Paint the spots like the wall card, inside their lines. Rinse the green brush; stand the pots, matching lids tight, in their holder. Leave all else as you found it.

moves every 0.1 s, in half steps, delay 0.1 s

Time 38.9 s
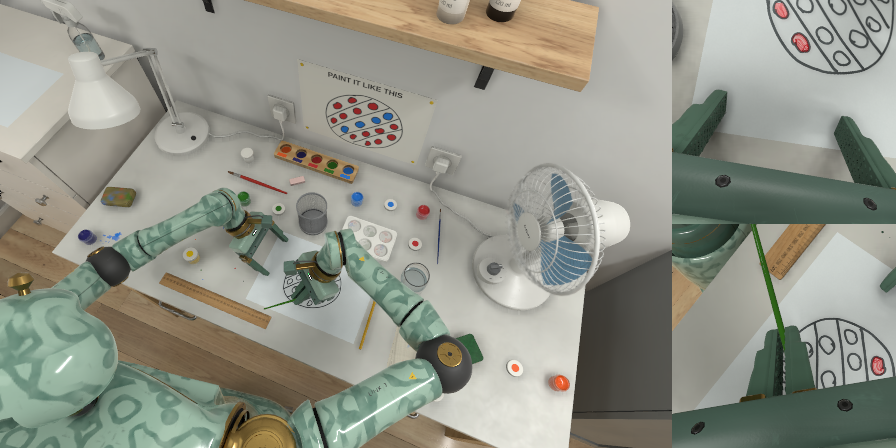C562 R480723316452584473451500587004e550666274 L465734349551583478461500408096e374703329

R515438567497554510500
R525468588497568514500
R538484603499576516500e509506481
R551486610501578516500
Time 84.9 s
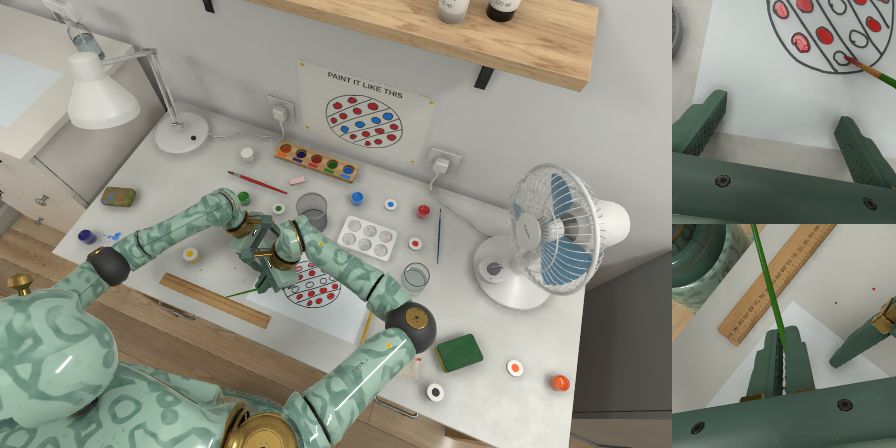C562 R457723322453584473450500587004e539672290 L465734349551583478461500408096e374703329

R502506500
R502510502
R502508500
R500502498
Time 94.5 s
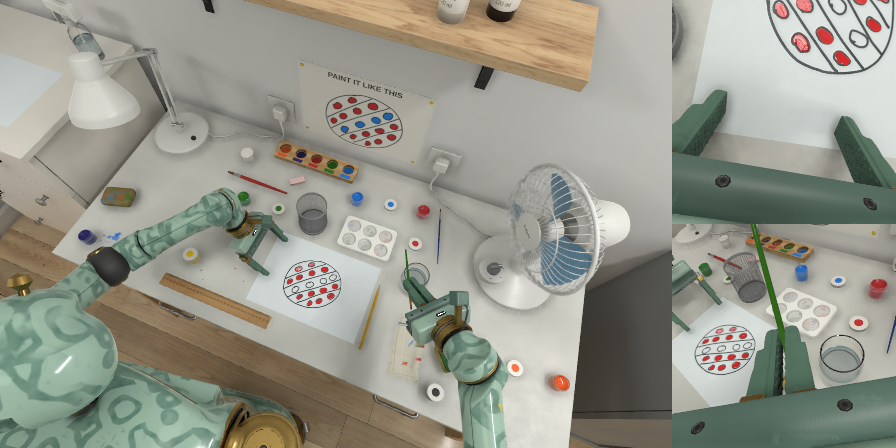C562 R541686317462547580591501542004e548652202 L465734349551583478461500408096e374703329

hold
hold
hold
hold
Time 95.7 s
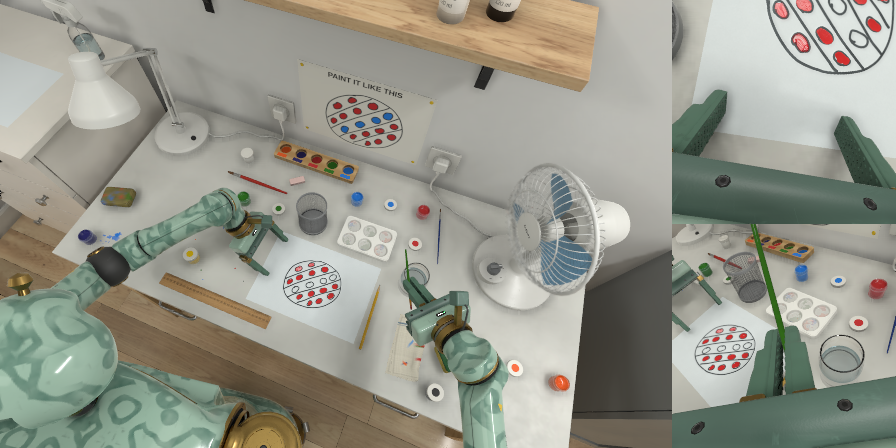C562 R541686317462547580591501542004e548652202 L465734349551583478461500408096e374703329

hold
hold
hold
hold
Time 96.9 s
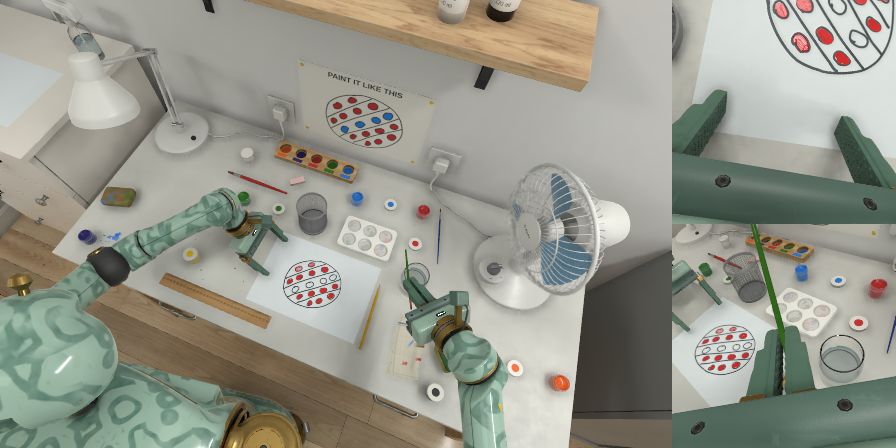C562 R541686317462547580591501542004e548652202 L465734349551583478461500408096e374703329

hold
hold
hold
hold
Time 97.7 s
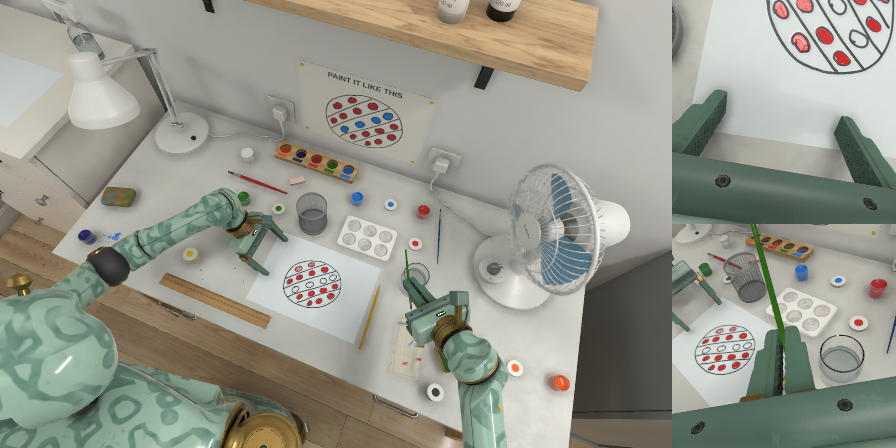C562 R541686317462547580591501542004e548652202 L465734349551583478461500408096e374703329

hold
hold
hold
hold
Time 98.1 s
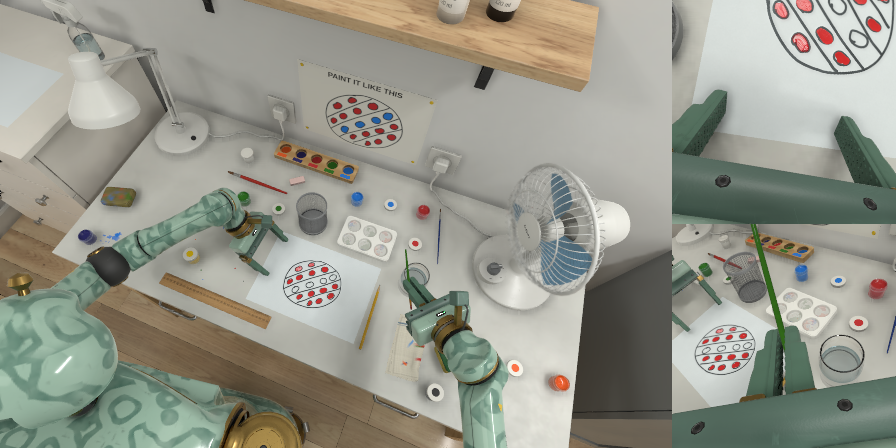C562 R541686317462547580591501542004e548652202 L465734349551583478461500408096e374703329

hold
hold
hold
hold
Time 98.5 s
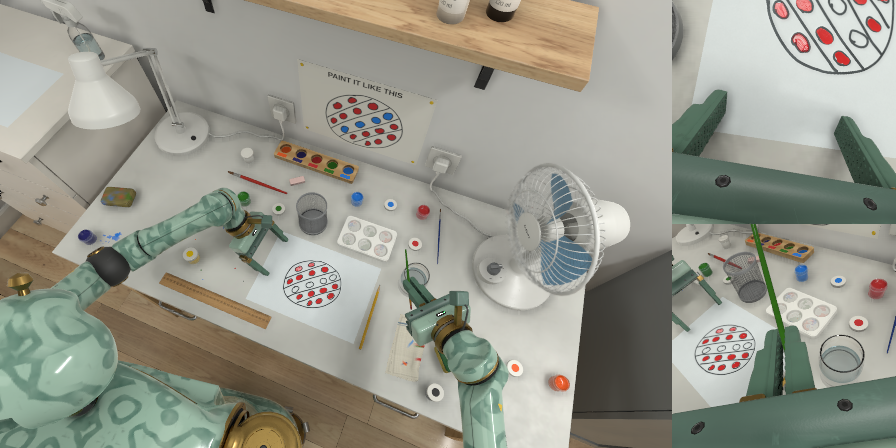C562 R541686317462547580591501542004e548652202 L465734349551583478461500408096e374703329

hold
hold
hold
hold
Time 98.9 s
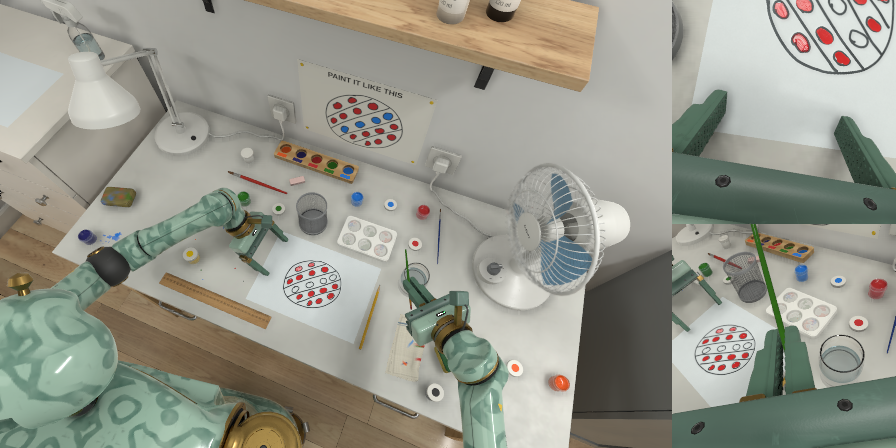C562 R541686317462547580591501542004e548652202 L465734349551583478461500408096e374703329

hold
hold
hold
hold
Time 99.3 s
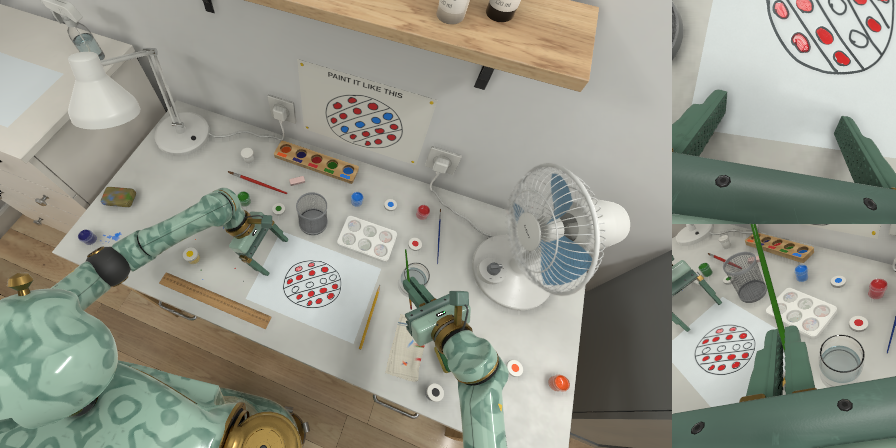C562 R541686317462547580591501542004e548652202 L465734349551583478461500408096e374703329

hold
hold
hold
hold
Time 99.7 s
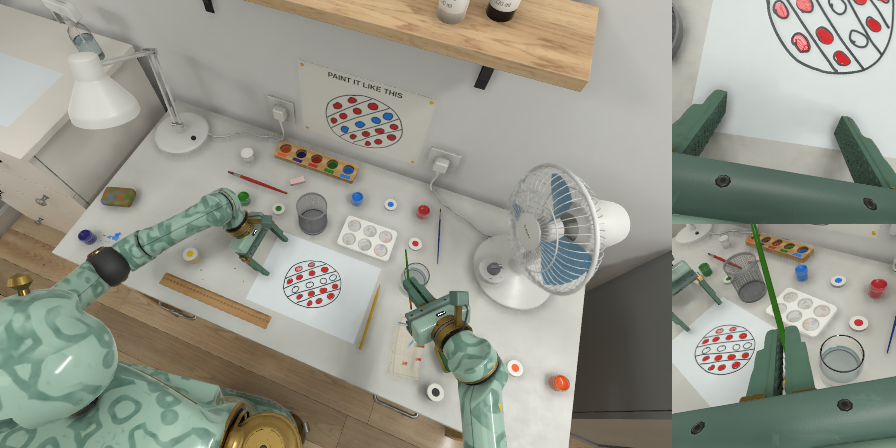C562 R541686317462547580591501542004e548652202 L465734349551583478461500408096e374703329

hold
hold
hold
hold
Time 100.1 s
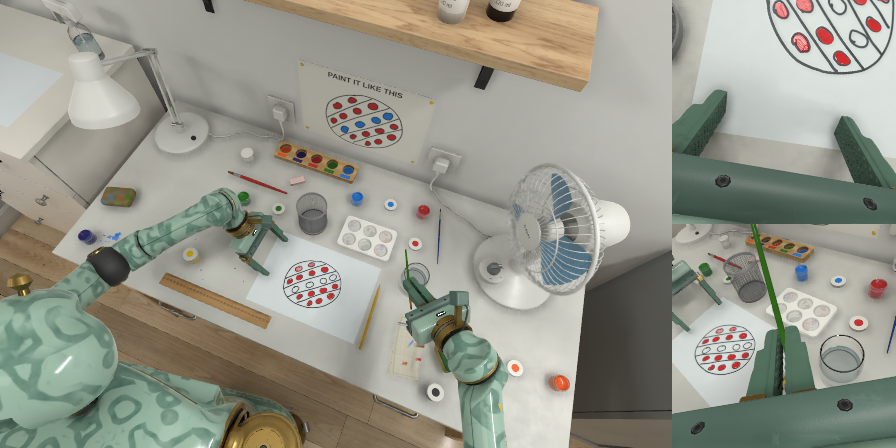C562 R541686317462547580591501542004e548652202 L465734349551583478461500408096e374703329

hold
hold
hold
hold
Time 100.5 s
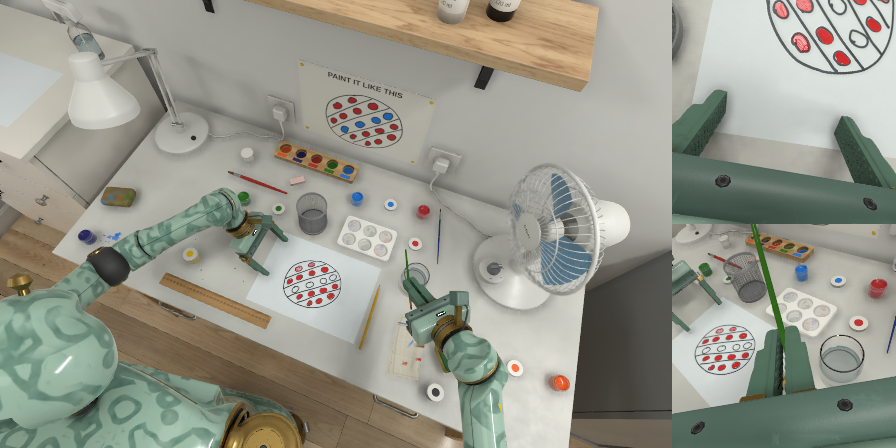C562 R541686317462547580591501542004e548652202 L465734349551583478461500408096e374703329

hold
hold
hold
hold
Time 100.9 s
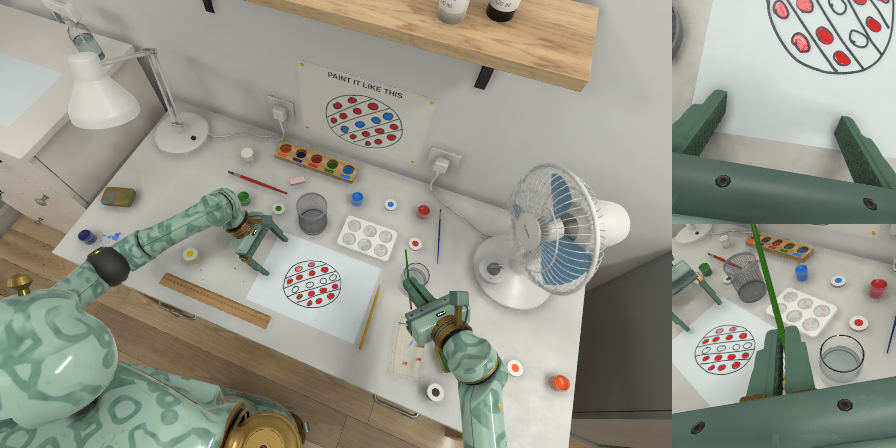C562 R541686317462547580591501542004e548652202 L465734349551583478461500408096e374703329

hold
hold
hold
hold
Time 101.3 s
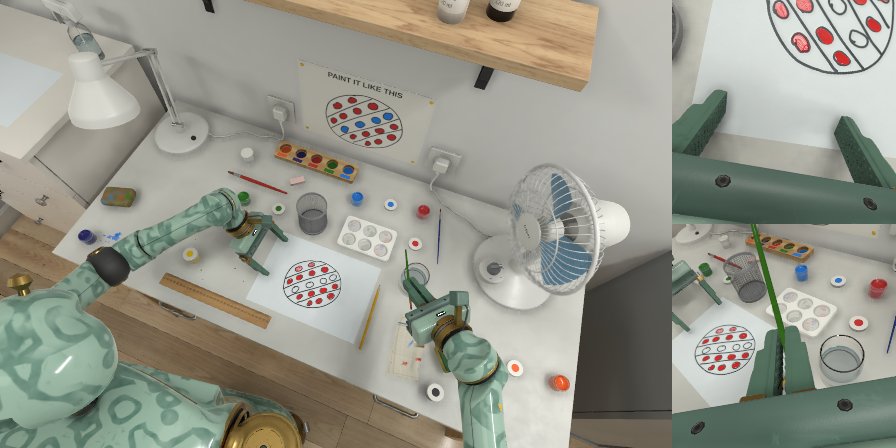C562 R541686317462547580591501542004e548652202 L465734349551583478461500408096e374703329

hold
hold
hold
hold
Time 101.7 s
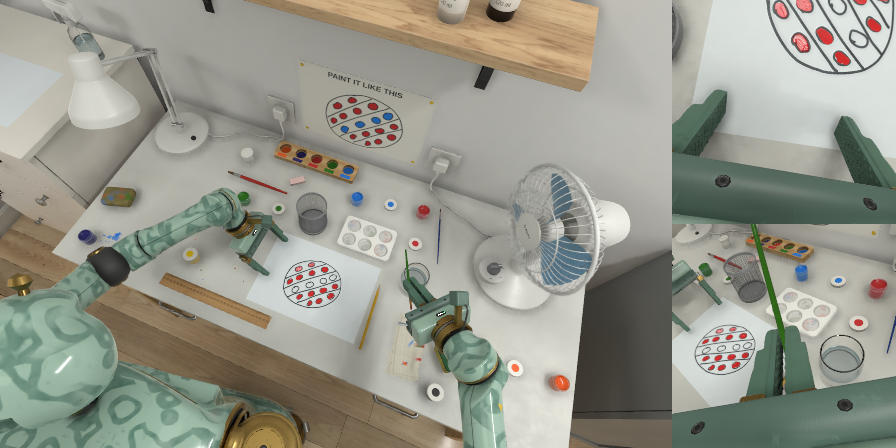C562 R541686317462547580591501542004e548652202 L465734349551583478461500408096e374703329

hold
hold
hold
hold
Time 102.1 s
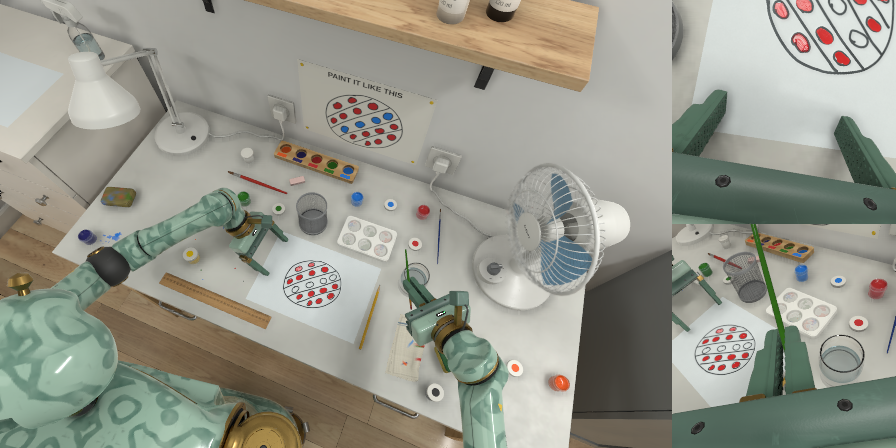C562 R541686317462547580591501542004e548652202 L465734349551583478461500408096e374703329

hold
hold
hold
hold
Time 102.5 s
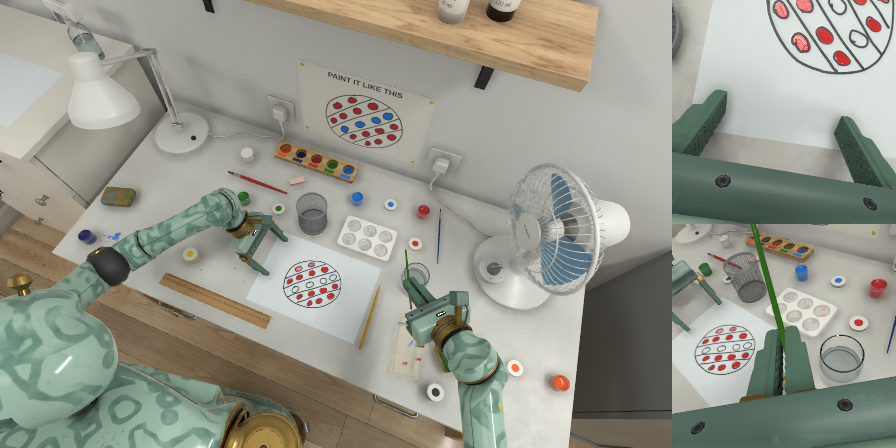C562 R541686317462547580591501542004e548652202 L465734349551583478461500408096e374703329

hold
hold
hold
hold
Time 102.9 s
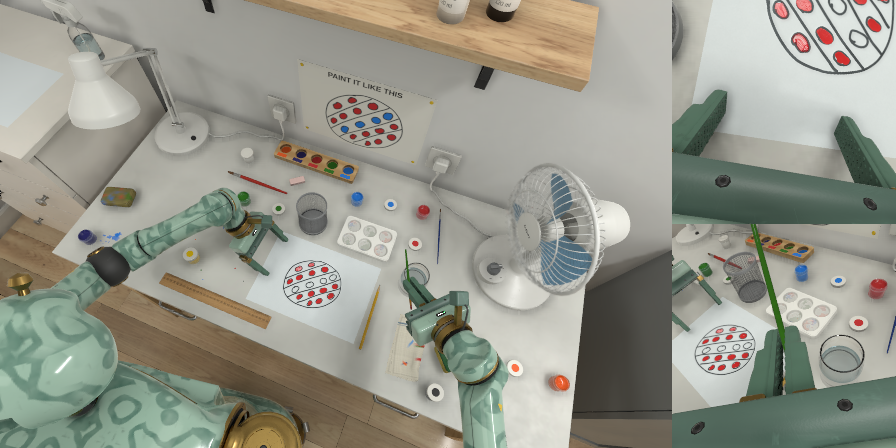C562 R541686317462547580591501542004e548652202 L465734349551583478461500408096e374703329

hold
hold
hold
hold
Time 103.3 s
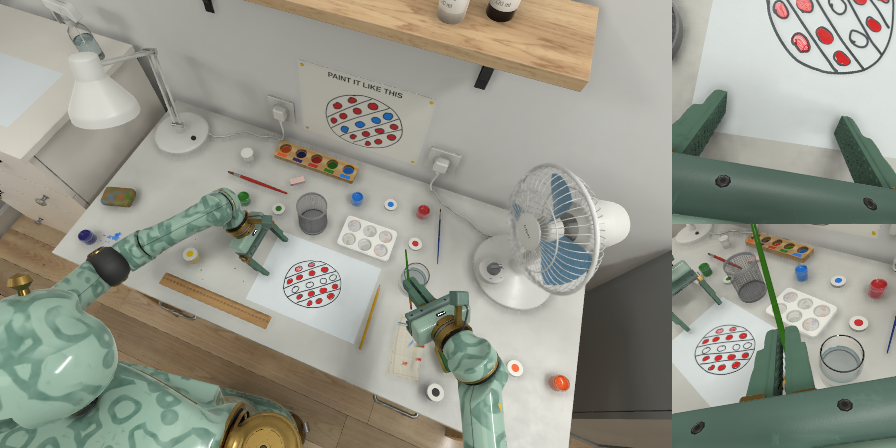C562 R541686317462547580591501542004e548652202 L465734349551583478461500408096e374703329

hold
hold
hold
hold
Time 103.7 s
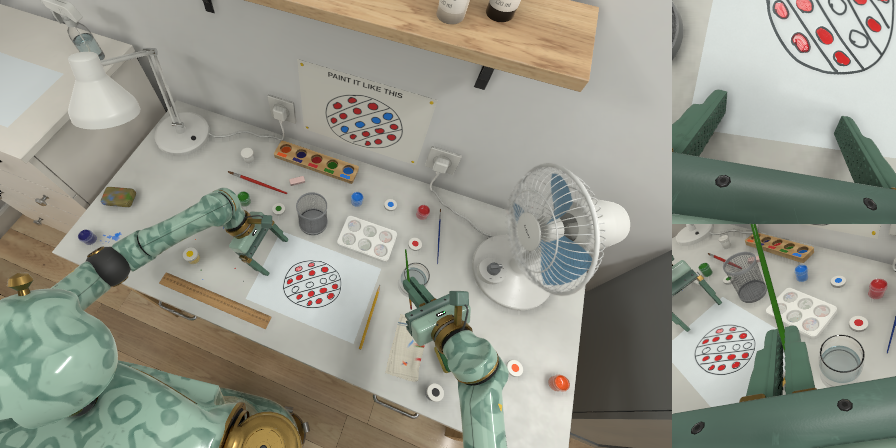C562 R541686317462547580591501542004e548652202 L465734349551583478461500408096e374703329

hold
hold
hold
hold
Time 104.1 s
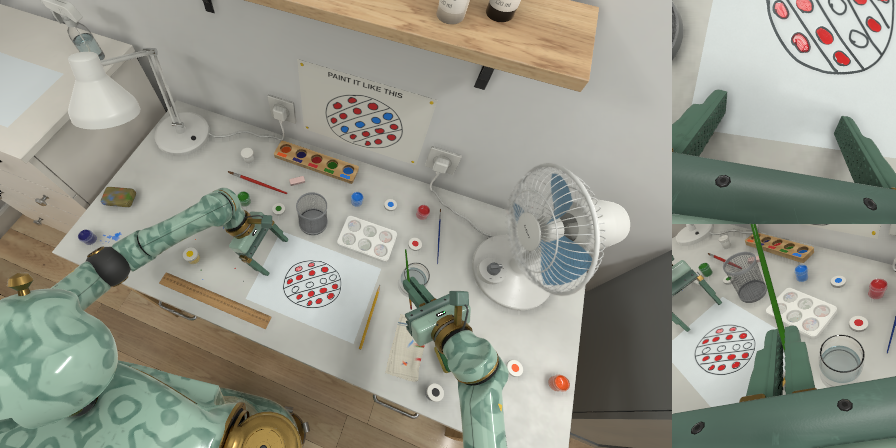C562 R541686317462547580591501542004e548652202 L465734349551583478461500408096e374703329

hold
hold
hold
hold
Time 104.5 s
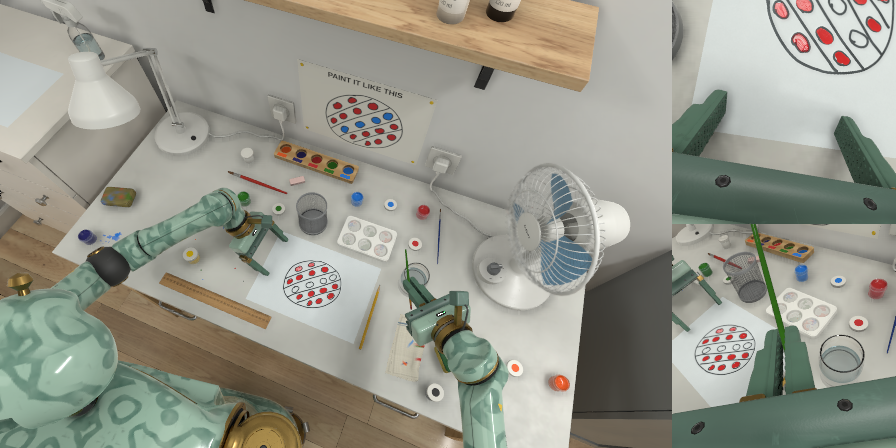C562 R541686317462547580591501542004e548652202 L465734349551583478461500408096e374703329

hold
hold
hold
hold
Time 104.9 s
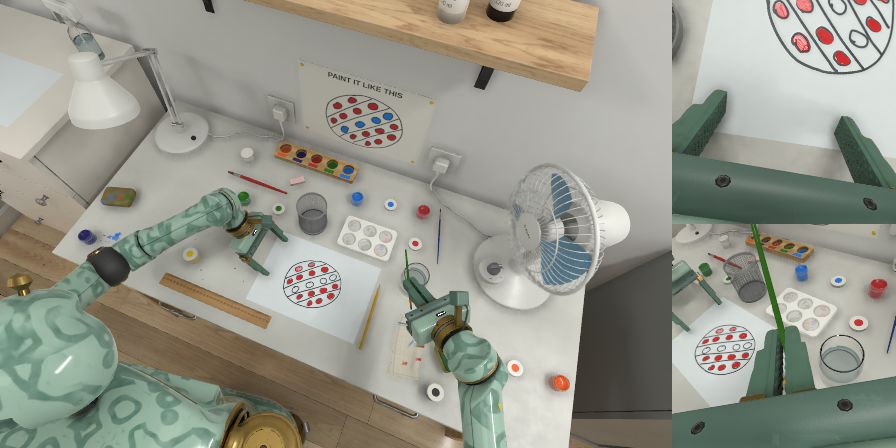C562 R541686317462547580591501542004e548652202 L465734349551583478461500408096e374703329

hold
hold
hold
hold
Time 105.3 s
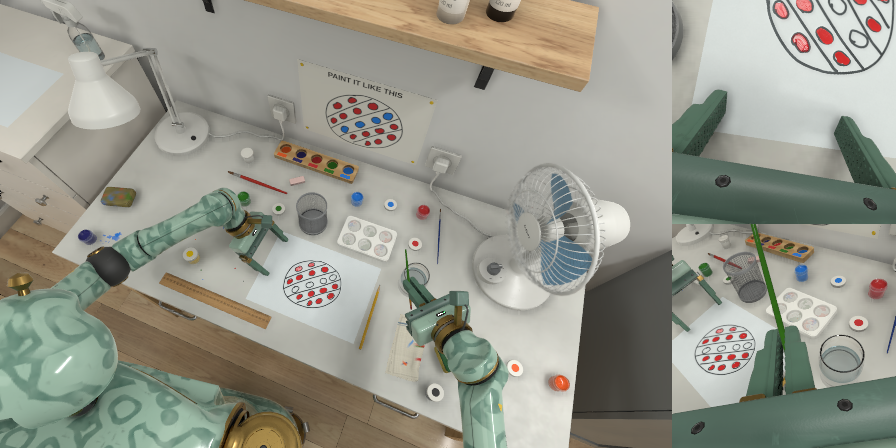C562 R541686317462547580591501542004e548652202 L465734349551583478461500408096e374703329

hold
hold
hold
hold
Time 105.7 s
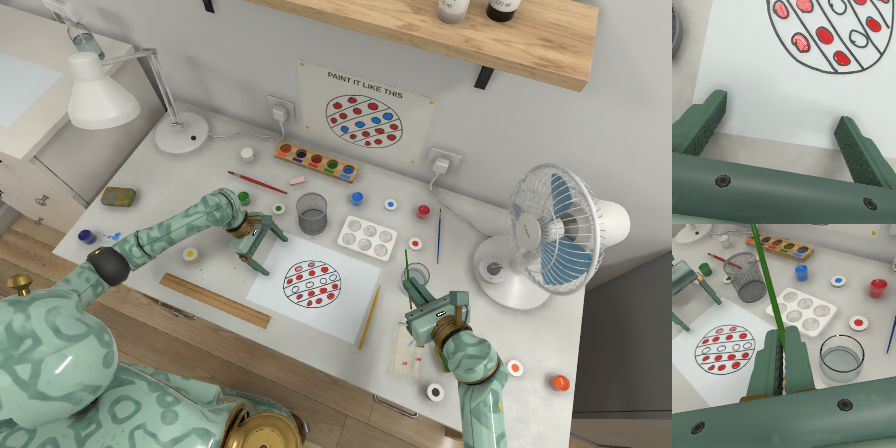C562 R541686317462547580591501542004e548652202 L465734349551583478461500408096e374703329

hold
hold
hold
hold
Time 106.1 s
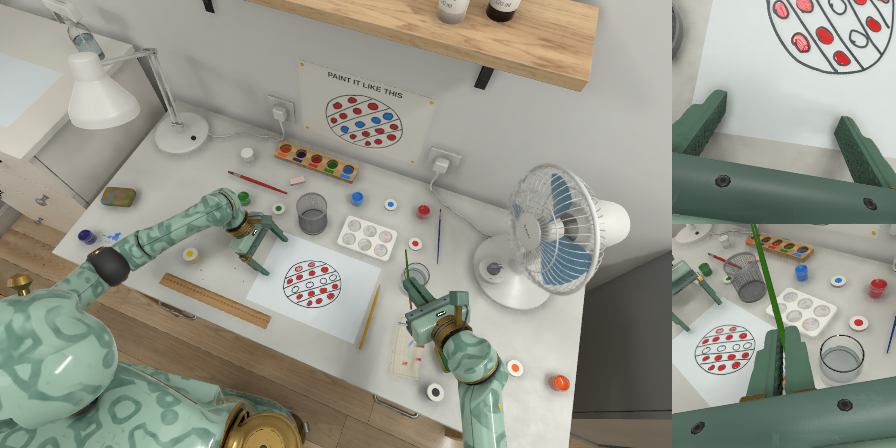C562 R541686317462547580591501542004e548652202 L465734349551583478461500408096e374703329

hold
hold
hold
hold
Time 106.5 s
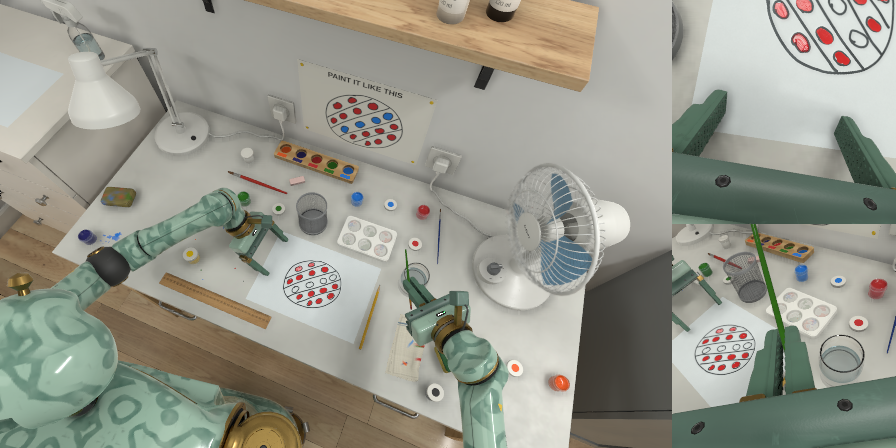C562 R541686317462547580591501542004e548652202 L465734349551583478461500408096e374703329

hold
hold
hold
hold
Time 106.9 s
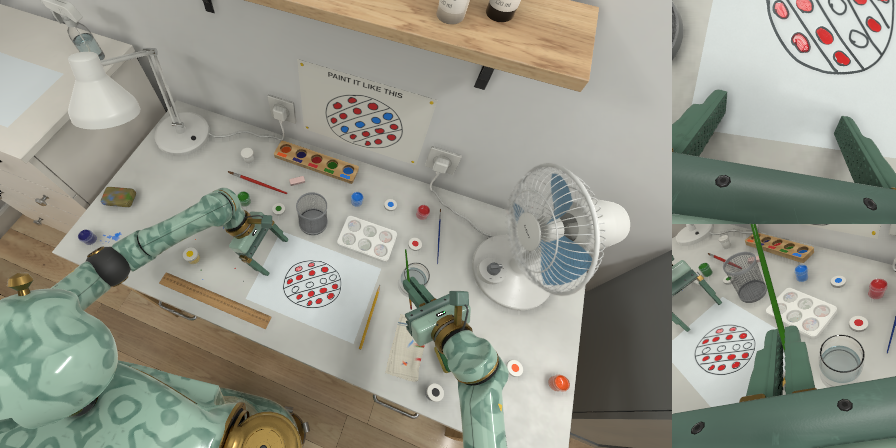C562 R541686317462547580591501542004e548652202 L465734349551583478461500408096e374703329

hold
hold
hold
R517500541
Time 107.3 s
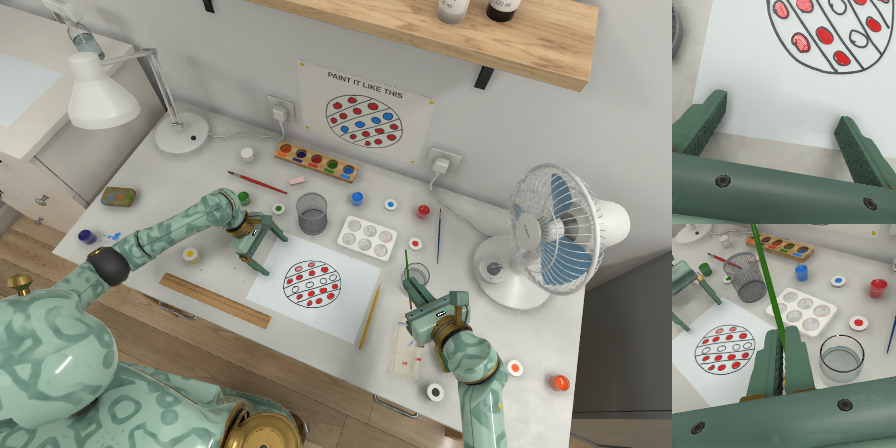C562 R541686317462547580591501542004e548652202 L465734349551583478461500408096e374703329

R534502580
R542508595
R537512583
R524524552
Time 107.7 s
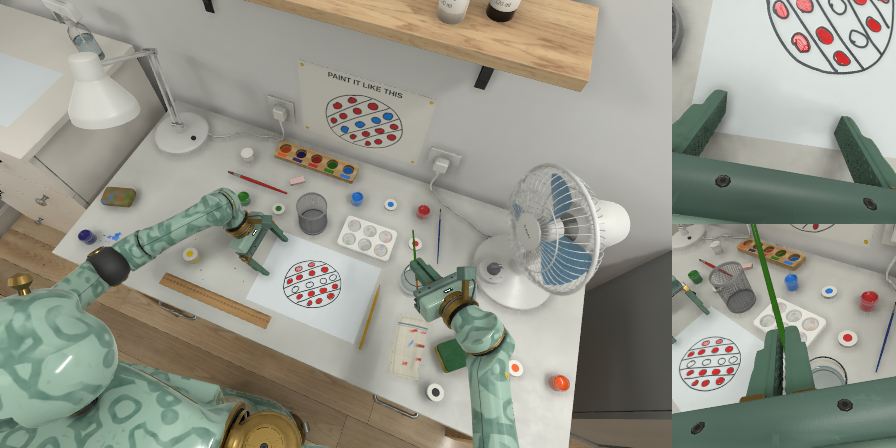C562 R547687330461547580590501543004e554655215 L465734349551583478461500408096e374703329

R512536521
R504554504500502498500
R500570502 L498508500
R500576502
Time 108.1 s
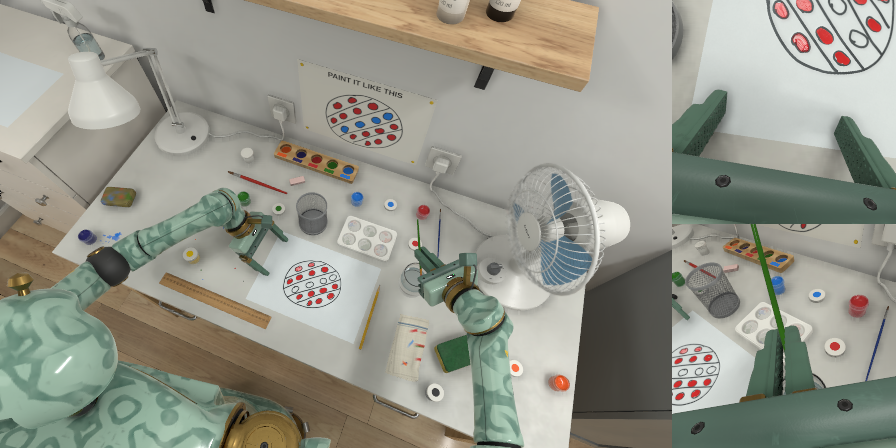C562 R550697337462547580591500542004e556658223 L465734349551583478461500408096e374703329

R504572500 L498510500
R512546503
R515516507
R492500497
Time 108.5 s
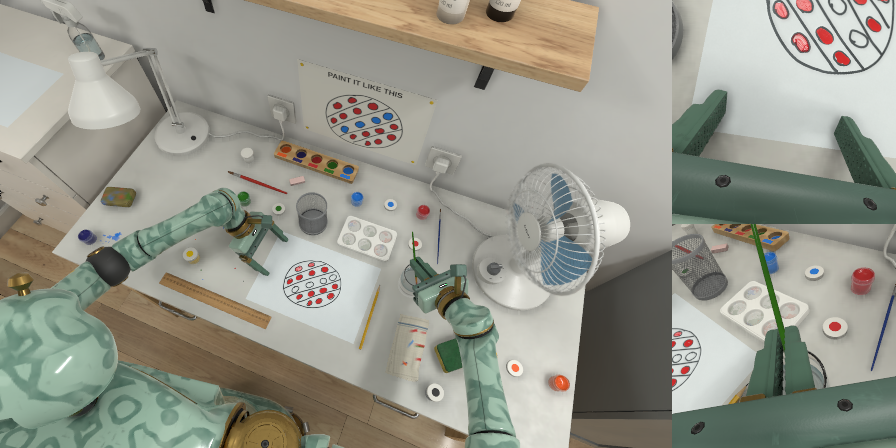C562 R551709337463547580591500542004e557660226 L465734349551583478461500408096e374703329

R471498488
R494500496
R523500510
R504500504
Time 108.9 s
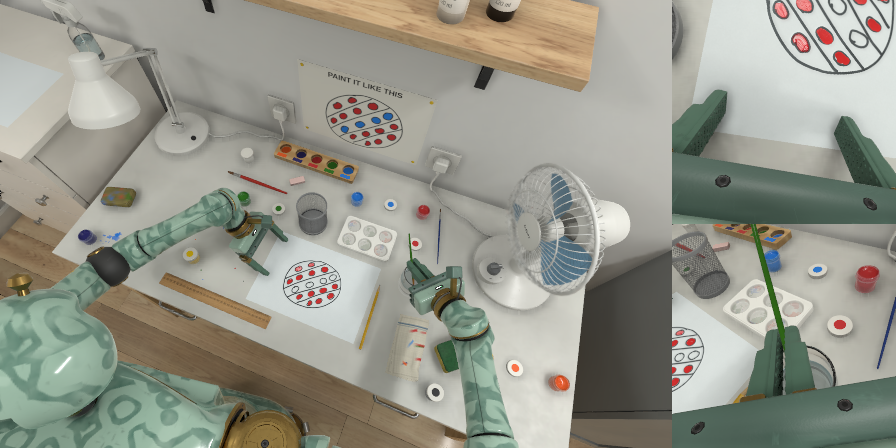C562 R549709337463547580591500542004e557659225 L465734349551583478461500408096e374703329

R477498490
R494498496
R523500512
R506502506
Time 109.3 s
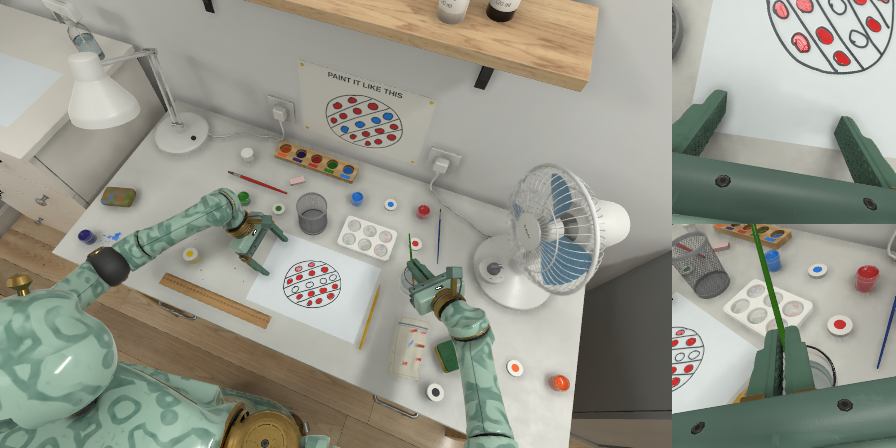C562 R549709336463547580591500542004e556659225 L465734349551583478461500408096e374703329

R477500490 L498508500
R494498496
R523500510
R506500504
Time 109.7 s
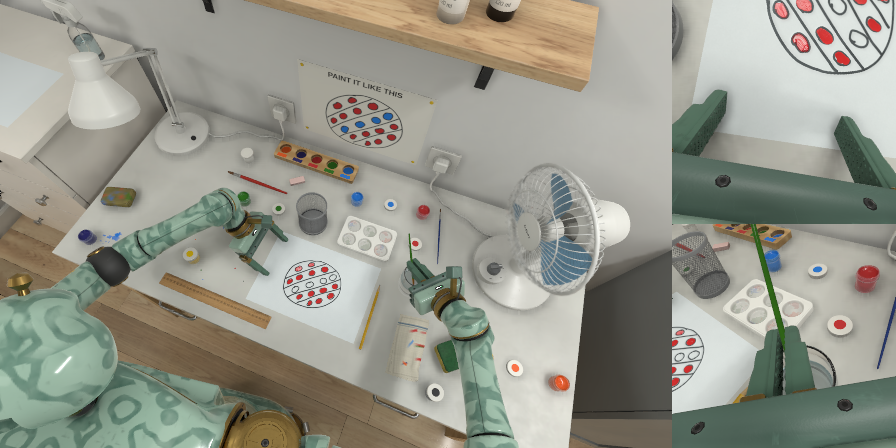C562 R549709337463547580591500542004e557659225 L465734349551583478461500408096e374703329

R477500490 L498510498
R494498496
R523500510
R504500504
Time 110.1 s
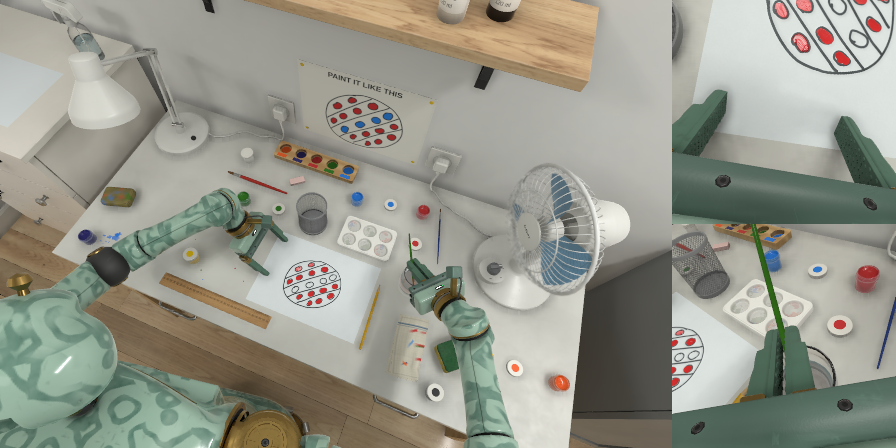C562 R550709337463547580591500542004e557660226 L465734349551583478461500408096e374703329

R475500490
R494498496 L498508500
R525500510
R506502504
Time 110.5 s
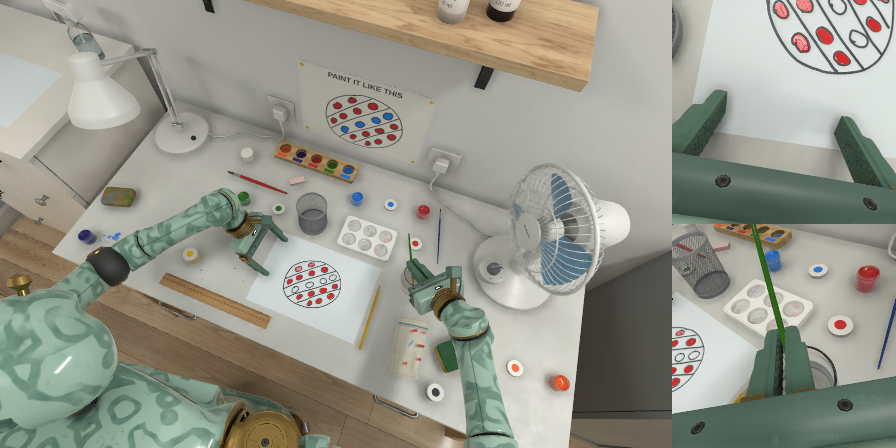C562 R550709337463547580591500542004e557659226 L465734349551583478461500408096e374703329

R477500490 L498510500
R494498496
R523500510
R506500504
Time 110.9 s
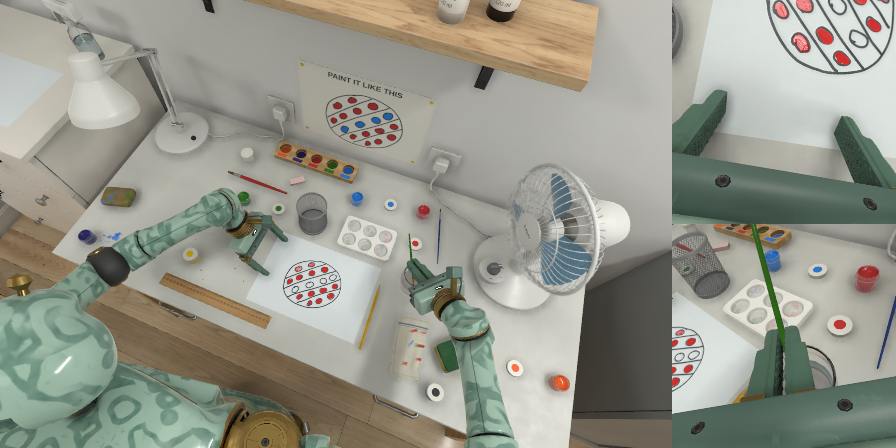C562 R550709337463547580591500542004e557659226 L465734349551583478461500408096e374703329

R477498490
R494498496 L498508498
R523500510
R504502506
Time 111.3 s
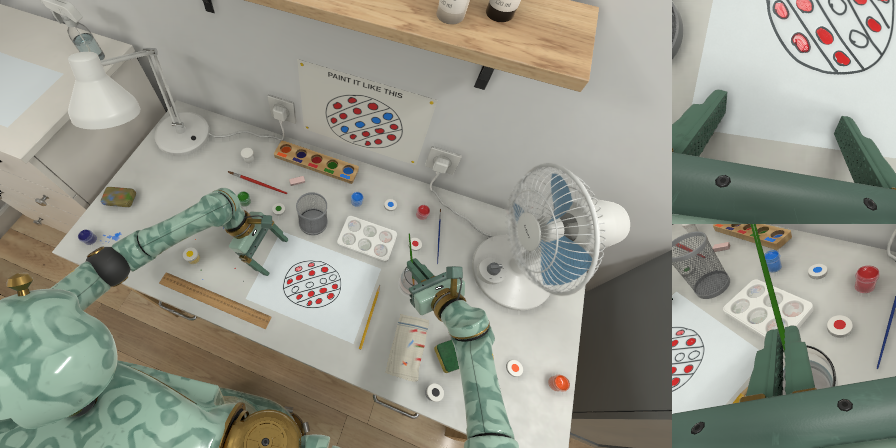C562 R549709336463547580591500542004e556659225 L465734349551583478461500408096e374703329

R477500490 L498510500
R494500496
R523500510
R506500504
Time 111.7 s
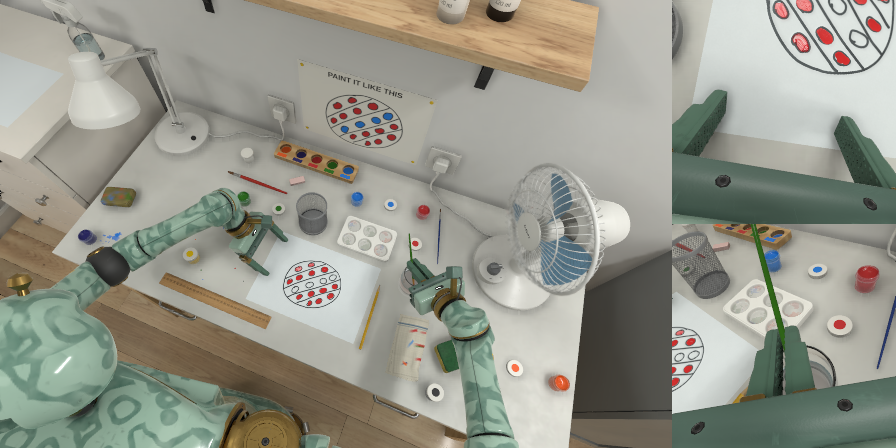C562 R549709336463547580591500542004e557659225 L465734349551583478461500408096e374703329

R477500490
R494500496 L498508500
R523500510
R504500504
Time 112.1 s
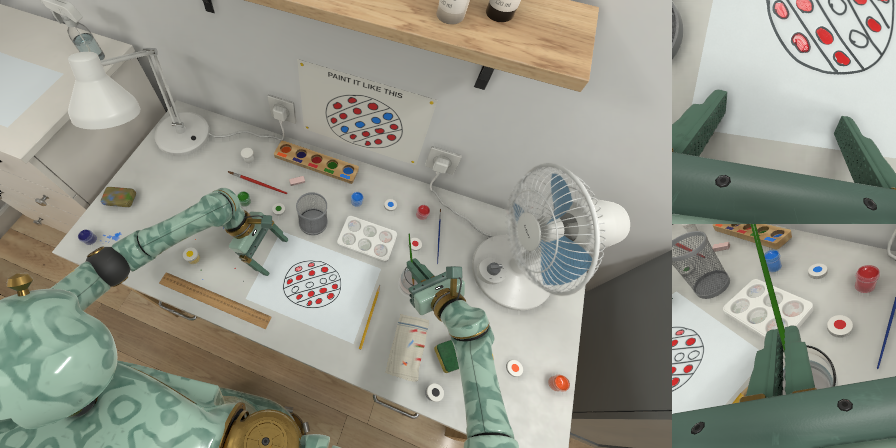C562 R550709337463547580591500542004e557659226 L465734349551583478461500408096e374703329

R475498490 L498510500
R483492491
R508484503
R513456507e500502496
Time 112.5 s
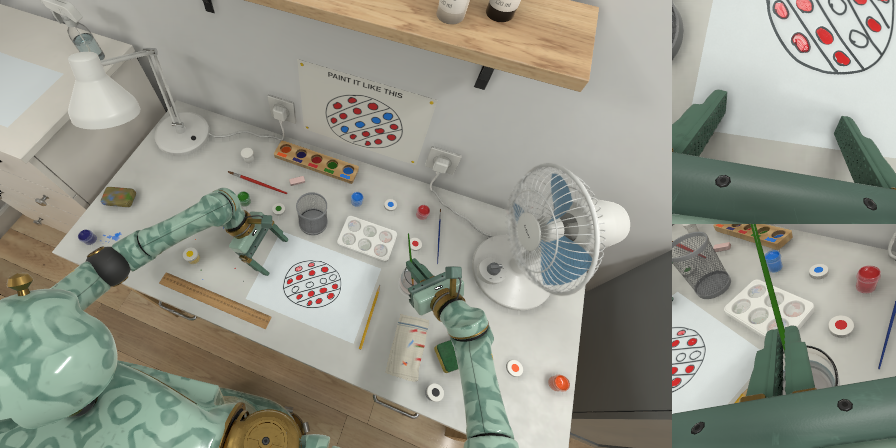C562 R548708336463547580591500542004e556658224 L465734349551583478461500408096e374703329

R504426506e499496486
R494414506500498500500e499496490
R485420517502494502500 L498508498
R462458549504484504500
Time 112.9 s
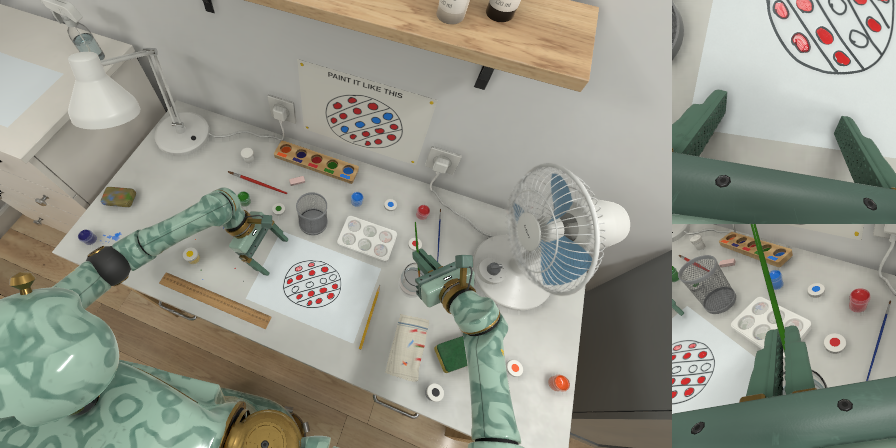C562 R549695338462547580590500543004e556658223 L465734349551583478461500408096e374703329

R442496579506476504500 L498510500
R431522592508472503500
R431534592508472505500
R431540590508472505500
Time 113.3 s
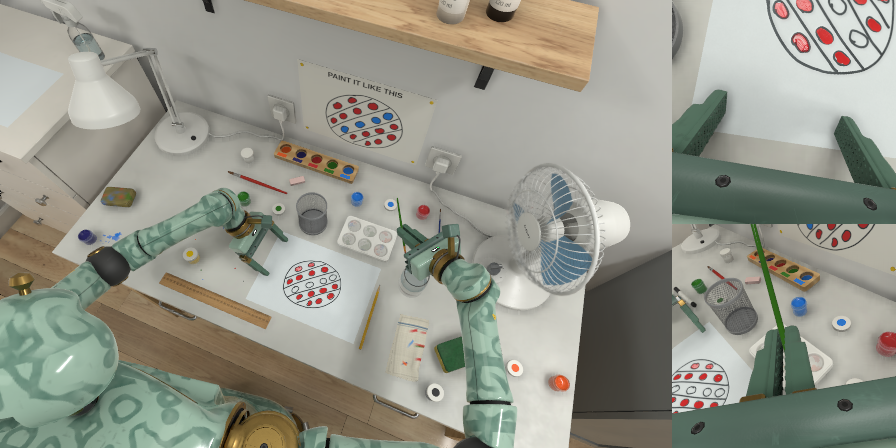C562 R536693354446542573581501559004e558664245 L465734349551583478461500408096e374703329

R436538583506474506500
R460524553504484504500
R485510519
L498508500
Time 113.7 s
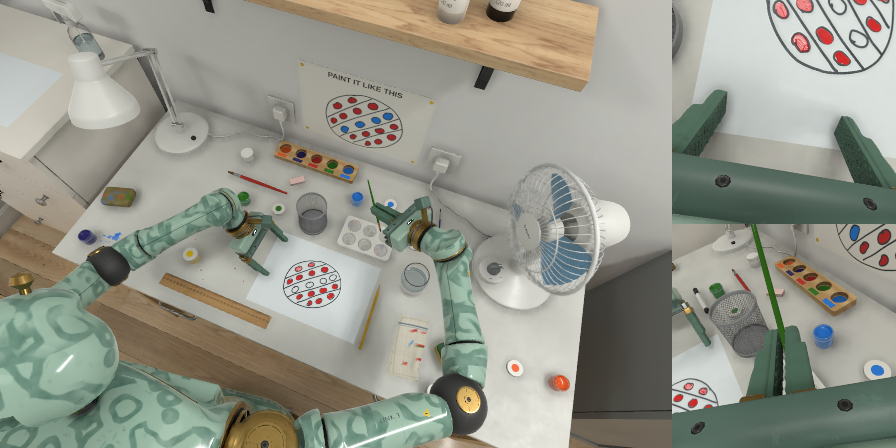C562 R525699368434537565571501571004e555670260 L465734349551583478461500408096e374703329

hold
hold
hold
R502500498
